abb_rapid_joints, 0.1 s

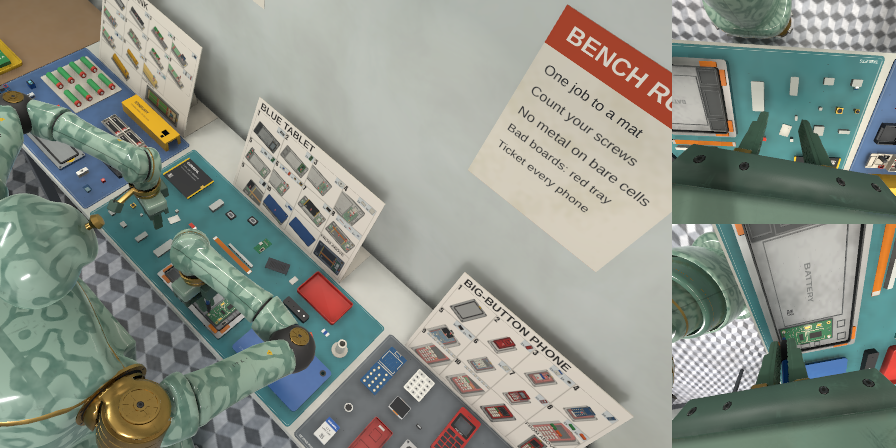R joints 79 17 -89 115 119 -131 -125, 355 -52 70, 0 -17 -99, 100 -1 0, 11. L joints 85 52 -89 123 110 -104 93, 406 210 85, 0 0 -100, 18 98 0, 43. Torso joints 294. Base. Camera 57 -499 1282, 48 27 -84, 68 -72 15
T_ROB_R: MoveAbsJ [78.7,17.2,-88.6,115.2,119.2,-130.5,-124.9], vmax, fine, tool0;
T_ROB_R: g_MoveTo 11.0;
T_ROB_L: MoveAbsJ [84.6,52.4,-88.6,122.5,110.1,-104.4,92.8], vmax, fine, tool0;
T_ROB_L: g_MoveTo 43.1;
Set_torso [293.7];
Set_base [0.0,0.0,0.0];

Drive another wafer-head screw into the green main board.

T_ROB_R: MoveAbsJ [79.5,17.2,-89.8,113.9,118.9,-127.8,-117.4], vmax, fine, tool0;
T_ROB_R: g_MoveTo 0.0;
T_ROB_L: MoveAbsJ [84.7,52.4,-88.6,122.4,110.2,-104.4,92.7], vmax, fine, tool0;
Set_base [0.0,-0.1,0.0];
